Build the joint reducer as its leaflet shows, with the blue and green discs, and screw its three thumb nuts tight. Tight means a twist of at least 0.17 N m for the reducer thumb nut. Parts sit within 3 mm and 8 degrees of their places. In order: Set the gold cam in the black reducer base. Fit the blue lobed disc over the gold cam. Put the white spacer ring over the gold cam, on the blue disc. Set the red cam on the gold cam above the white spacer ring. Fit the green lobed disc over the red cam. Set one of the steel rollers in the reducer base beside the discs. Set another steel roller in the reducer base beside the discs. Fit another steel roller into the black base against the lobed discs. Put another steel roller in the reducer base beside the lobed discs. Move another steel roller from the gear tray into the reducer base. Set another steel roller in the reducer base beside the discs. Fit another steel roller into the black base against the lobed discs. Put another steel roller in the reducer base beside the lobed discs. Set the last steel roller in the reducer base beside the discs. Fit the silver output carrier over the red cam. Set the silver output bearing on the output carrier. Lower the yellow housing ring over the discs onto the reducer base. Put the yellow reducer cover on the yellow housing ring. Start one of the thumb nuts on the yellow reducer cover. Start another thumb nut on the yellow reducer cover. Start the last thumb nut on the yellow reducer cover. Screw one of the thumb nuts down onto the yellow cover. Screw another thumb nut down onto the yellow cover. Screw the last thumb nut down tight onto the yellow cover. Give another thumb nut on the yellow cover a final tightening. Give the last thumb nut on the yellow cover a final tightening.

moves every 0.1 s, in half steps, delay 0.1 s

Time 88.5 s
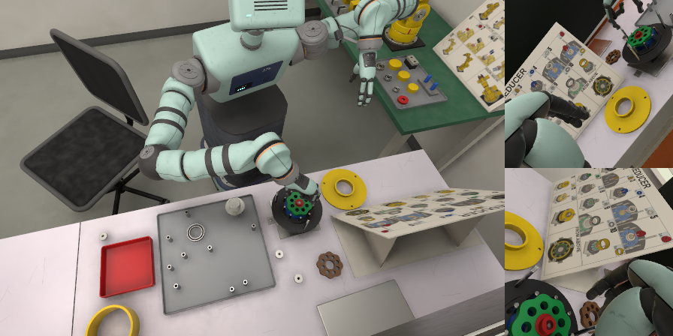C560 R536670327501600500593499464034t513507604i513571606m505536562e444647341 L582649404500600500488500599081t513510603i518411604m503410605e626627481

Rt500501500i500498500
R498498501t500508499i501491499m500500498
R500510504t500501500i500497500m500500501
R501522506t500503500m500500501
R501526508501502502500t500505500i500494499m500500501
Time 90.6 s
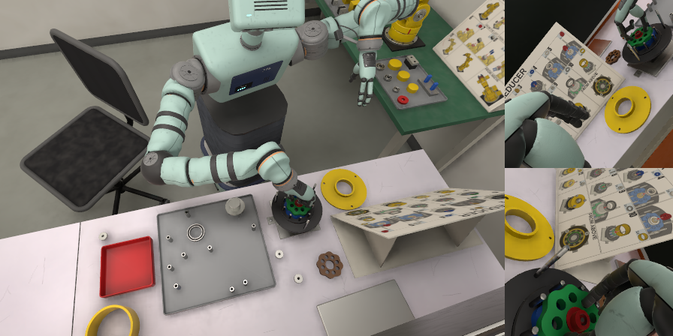C560 R537683329500600500591500459019t513517604i513562605m505536562e443654341 L581649404500600500488500599081t513510603i518411604m503410605e626627481

R498498501500516500500
R498498501500516500500
R498496501500514500500
R498496501500510500500
hold
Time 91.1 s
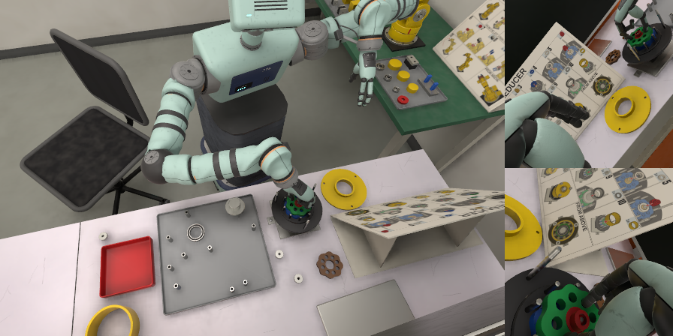C560 R537683329500600500584500446019t513517604i513562605m505536562e444652341 L582649404500600500488500599081t513510603i518411604m503410605e626627481

hold
R499498503
R501498502500498500500
hold
R499496503
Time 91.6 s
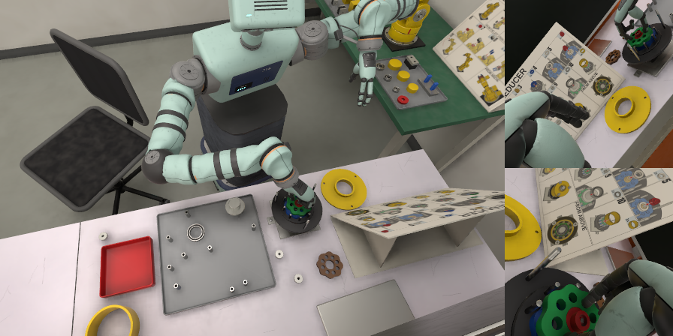C560 R538683329500600500584500446019t513517604i513562605m505536562e445652341 L581649404500600500488500599081t513510603i518411604m503410605e626627481

R499494503
R498488501
R498476501
R496464502
R496458502
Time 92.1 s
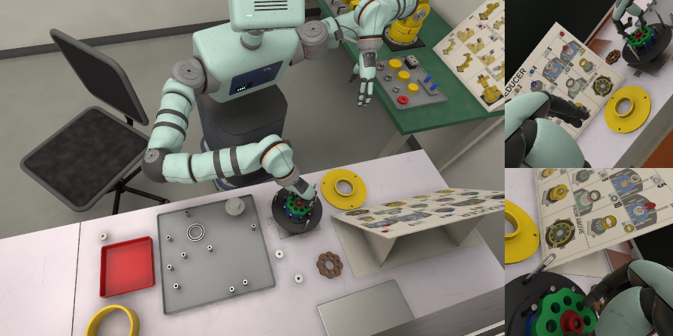C560 R538680329500600500584500446019t513517604i513562605m505536562e445651341 L582649404500600500488500599081t513510603i518411604m503410605e626627481

R499454503
R499460503
R499468503
R498480501
hold
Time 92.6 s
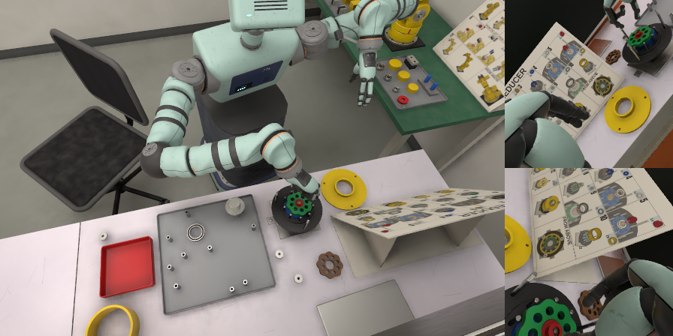C560 R538671329500600500584500446019t513517604i513562605m505536562e446645341 L582649404500600500488500599081t513510603i518411604m503410605e626627481

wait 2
Rt500499500i500502500
Rt500493501i501508501m500501509
Rt500484502i501517501m499508527
Rt500478500i506522500m499532540
Rt501482499i505519498m500550533
Rt500487497i505511498m501545516
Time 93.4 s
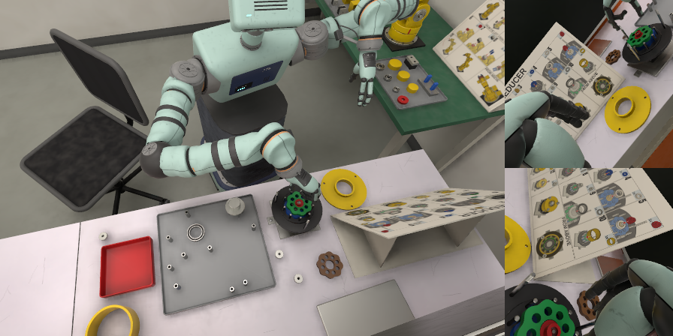C560 R538670329500600500584500446045t513503606i515578607m504544589e446644341 L582649404500600500488500599081t513510603i518411604m503410605e626627481

hold
Rm501510499
hold
Rt500499500
hold
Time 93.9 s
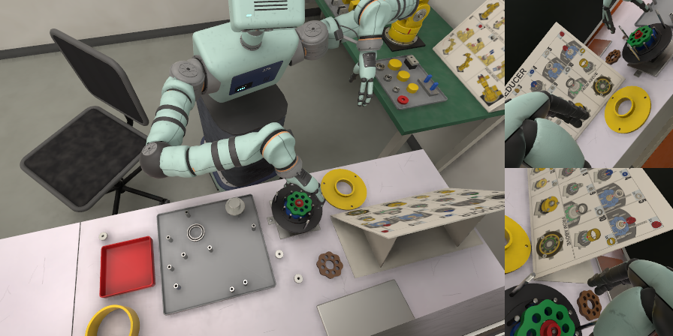C560 R538670329500600500584500446080t513490603i520589604m505589605e446645341 L582649404500600500488500599081t513510603i518411604m503410605e626627481

hold
R496476502t500511501i500495501m500494500
R488460498t500512501i500489501m500489500
R464482491t500511501i501488501m500488500
R439516480t500511500i501489500m500488500
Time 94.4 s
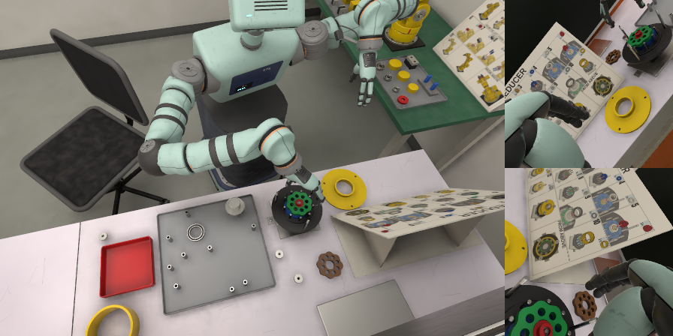C560 R536666328500600500584500446069t513499604i519581606m505582605e445642341 L582649404500600500488500599081t513510603i518411604m503410605e626627481

R428540474500498500500t500512500i500490500m500488500
R426550475t500512500i500490500m500488500
R427554477t500512500i500489500m500488500
R427554477t500511500i500489500m500489500
R430554478t500502500i500499500m500499500
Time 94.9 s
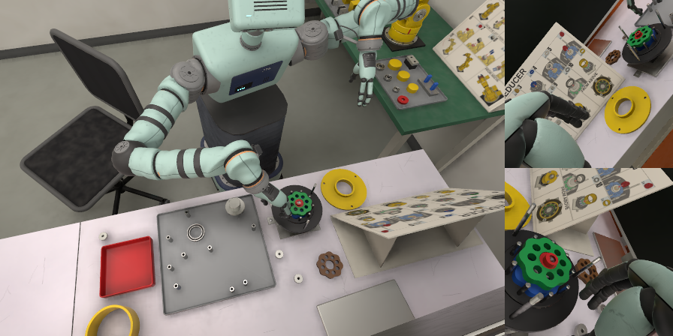C560 R517679321500600500585500447036t513515605i520565606m505564605e427648345 L581649404500600500488500599081t513510603i518411604m503410605e626627481

R437550479t501508498i499495499m500495499
R455542486t500502500i500496500m500497500
R475532493t500504499i500495499m500496499
R490518498t501510498i500493499m500494499
Rt500501500i500499500m500499500
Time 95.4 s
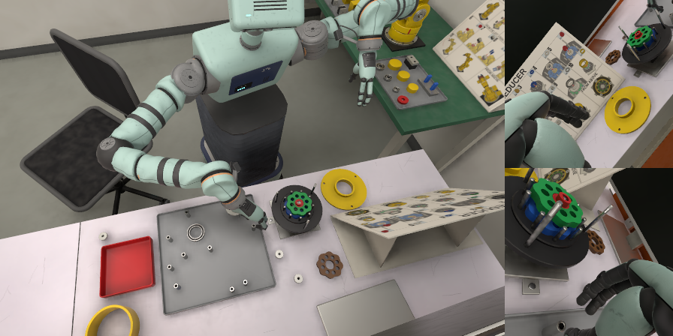C560 R504691317500600500585500447023t513522604i520558605m505558605e414652350 L581649404500600500488500599081t513510603i518411604m503410605e626627481

Rt500506499i500497499m500497499
Rt499495502i500503501m500503501
Rm500502501
Rt500495501
R501508502
R499526503500498500500
R499536503
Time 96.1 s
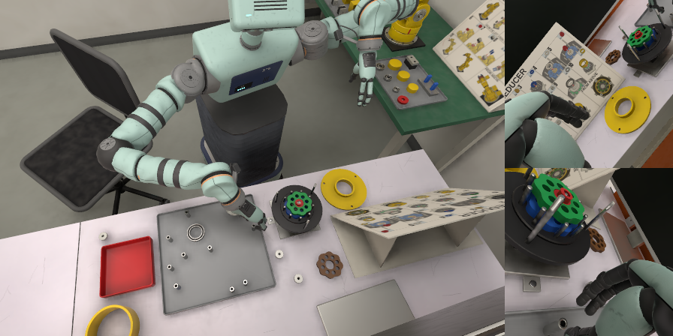C560 R504692317500600500585500447023t513522605i520558606m505557605e414653350 L581649404500600500488500599081t513510603i518411604m503410605e626627481

R499534503
R501524502
hold
hold
hold
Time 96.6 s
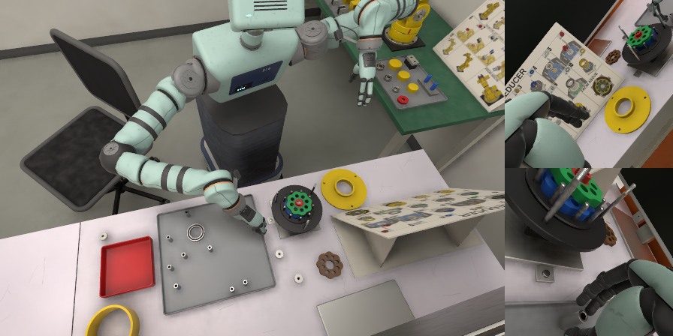C560 R504700317500600500585500448024t513521605i520558606m505557605e414657351 L581649404500600500488500599081t513510603i518411604m503410605e626627481

Rt500506500i500494500m500495500
hold
Rt500506500i500493500m500494500
Rt500505500i500493500m500494500
Rt500504500i500493500m500494500
Rt500504500i500493500m500494500
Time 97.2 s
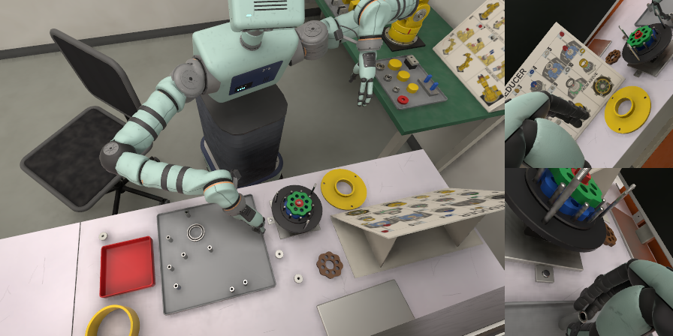C560 R504700317500600500585500448010t513528605i520551606m505551606e414657351 L581649404500600500488500599081t513510603i518411604m503410605e626627481

Ri500493499m500494499
Rt500505498i499496498m500498498
Rt501511496i499496497m500497497
R499490503t501516494i498495497m499496497
R499468503t501514495
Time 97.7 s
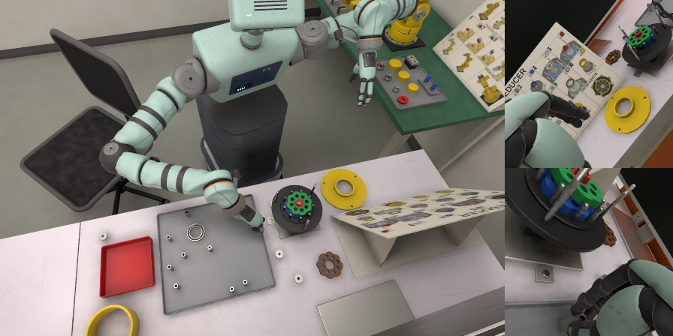C560 R504700317500600500585500448004t513529605i520545606m506547605e414657351 L581649404500600500488500599081t513510603i518411604m503410605e626627481

R503444503m499494497
R520424507500496500500i498493497m500493497
R538412512500492500500
R557418517500488500500
R574430521500484500500
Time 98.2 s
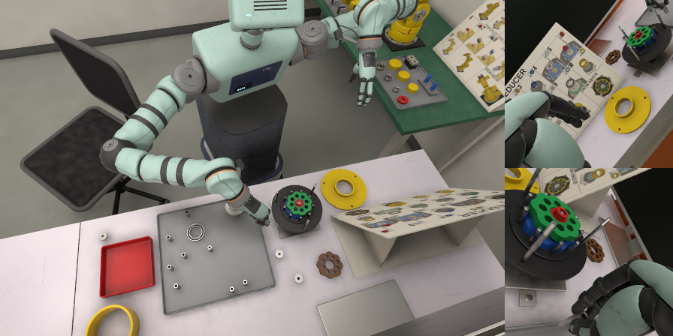C560 R509685318500600500587500450002t513531604i520546605m505547605e418651348 L581649404500600500488500599081t513510603i518411604m503410605e626627481

R586438522500482500500
R588442523499480498500
R592446526499480498500
R589454525499480498500
R579486523499482498500
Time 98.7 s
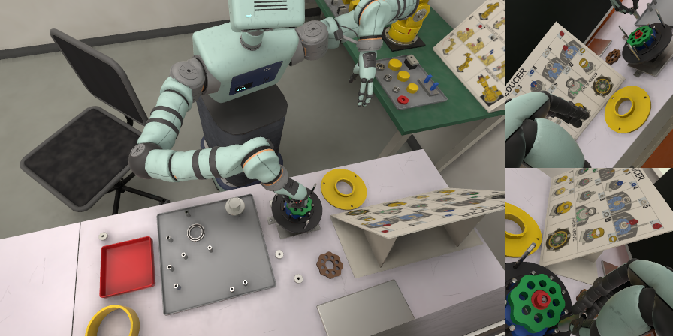C560 R532668324500600501594501466003t513531604i520546605m505547605e441646341 L581649404500600500488500599081t513510603i518411604m503410605e626627481

R567522519498486501500
R540542511499492498500
R512544503
R498526501499500498500
R496508502
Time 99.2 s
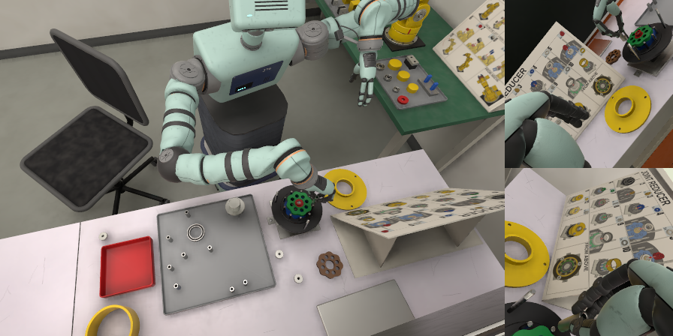C560 R547673328500600501597500477003t513531604i520546605m505547605e455650341 L582650404500600500488500599081t513510603i518411604m503410605e626627481

hold
hold
R498506501496500495500
R499512503490500491500
R499510503
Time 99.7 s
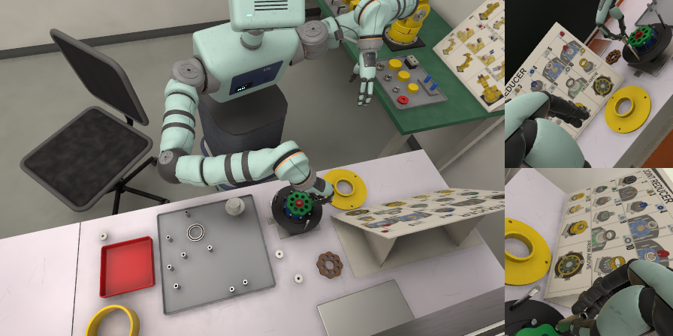C560 R547675328501600499597499476003t513531604i520546605m505547605e454652340 L582649404500600500488500599081t513510603i518411604m503410605e626627481

R499504503
hold
R497498503
R496500502
R498502501
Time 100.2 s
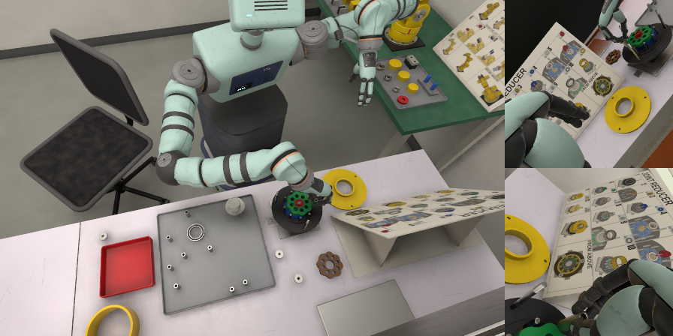C560 R547678328503600496597496476003t513531604i520546605m505547605e453654340 L582649404500600500488500599081t513510603i518411604m503410605e626627481

R498508501
R498514501
R498516501
R497514503
R497508503
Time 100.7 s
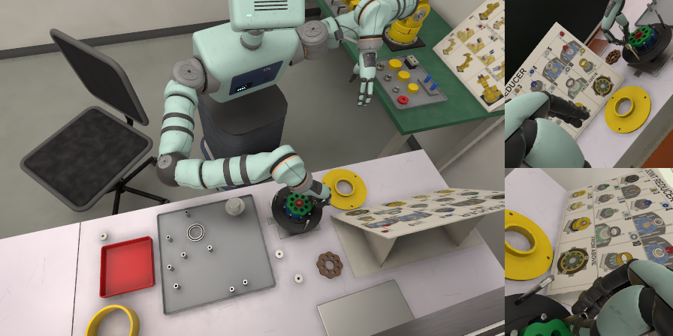C560 R547681328503600496597496476003t513531604i520546605m505547605e452656341 L582649404500600500488500599081t513510603i518411604m503410605e626627481

hold
hold
hold
Rt501506498i500497499m500497499
R498496501500498500500t500501500i500499500m500499500
Rt500499500i500501500m500501500
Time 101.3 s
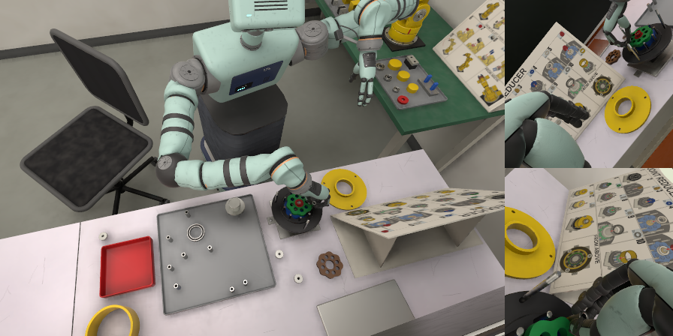C560 R547682328503600496597496476003t513531604i520546605m505547605e452656341 L582649404500600500488500599081t513510603i518411604m503410605e626627481

Rt500498500i499502500m500502500
Rt500498500i500502500m500502500
Rt500498500i500503500m500503500
Rt500495500i500507500m500506500
R498490501499502498500
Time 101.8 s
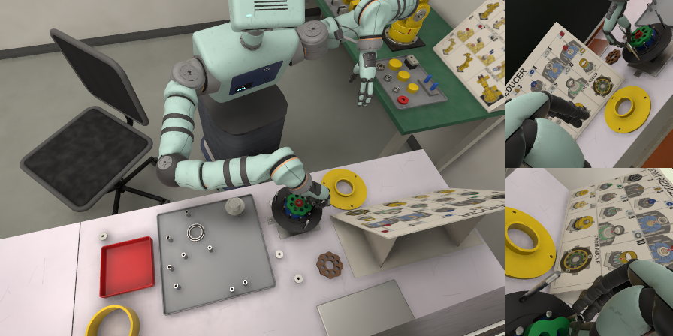C560 R547682328503600496597496477009t513528604i520549606m505550606e452656341 L582649404500600500488500599081t513510603i518411604m503410605e626627481

R496468500
R488450498500502500500
R460452489503504501500
R430466478503508501500
R411492470503510501500
